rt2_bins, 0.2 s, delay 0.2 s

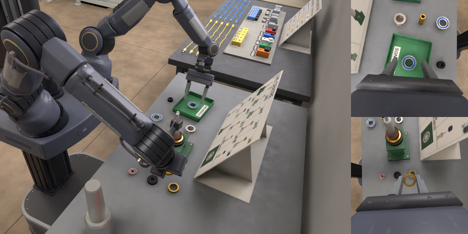R 547 -172 135, 0 50 -87, 100 0 0, 35. L 467 299 46, 0 -50 -87, -100 0 0, 65. Base. Camera 715 -659 747, -25 73 -64, 92 38 8

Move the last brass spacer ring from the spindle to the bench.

0 131 119 95 128 128 128 255 128 128 128 128 128 128 104 128 128 128
